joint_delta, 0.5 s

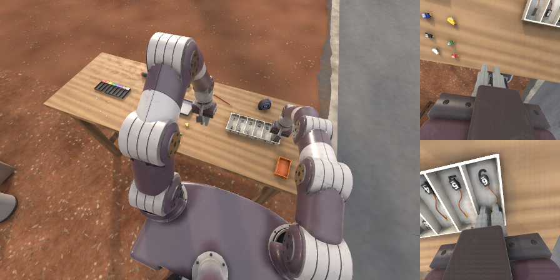R joints -6 75 16 43 0 45 5, 588 -134 18, 0 0 -100, 2 -100 0, 12. L joints 4 24 28 95 0 33 -4, 446 220 183, -1 0 -100, 1 -100 0, 12. Torso joints 780. Camera 6 24 839, 47 18 -86, 36 -93 0

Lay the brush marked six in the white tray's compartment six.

R503395527574500504500500 L500499500501500499500500
